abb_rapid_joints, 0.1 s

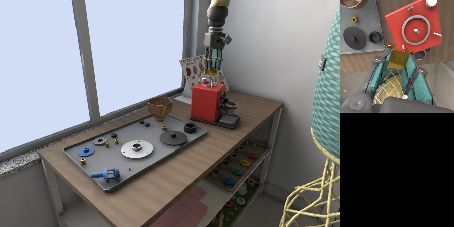R joints 144 1 -25 124 33 -26 -10, 563 -422 1085, 0 0 -100, -68 -74 0, 32. Torso joints 786. Base. Camera 301 628 1327, 38 -83 -42, -91 -42 1
MoveAbsJ [144.3,1.3,-25.4,124.4,33.0,-25.8,-9.6], vmax, fine, tool0;
g_MoveTo 32.1;
Set_torso [785.7];
Set_base [0.0,0.0,0.0];

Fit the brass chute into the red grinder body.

MoveAbsJ [145.3,4.2,-25.7,125.8,28.1,-23.8,-16.4], vmax, fine, tool0;
g_MoveTo 21.5;
Set_base [0.0,0.1,0.0];
